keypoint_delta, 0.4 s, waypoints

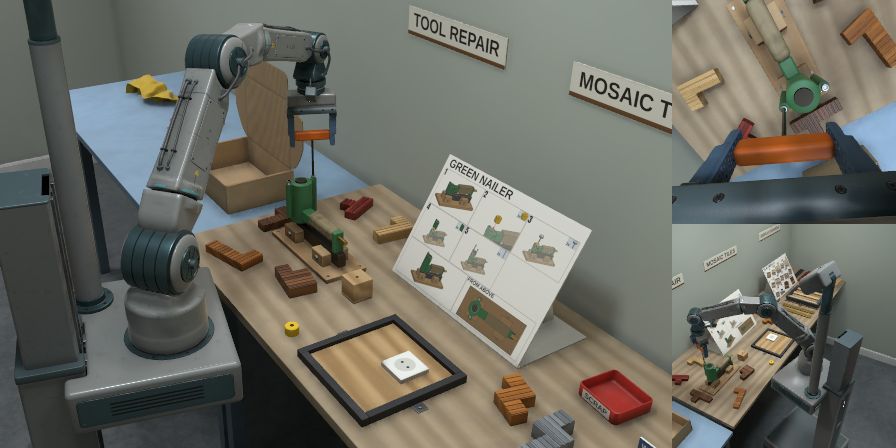R -56 720 1748, 1 100 -1, -99 1 -11, 83. Base. Camera 980, 0 48 88, 100 0 0

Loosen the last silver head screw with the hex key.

R501502500468501550532500451
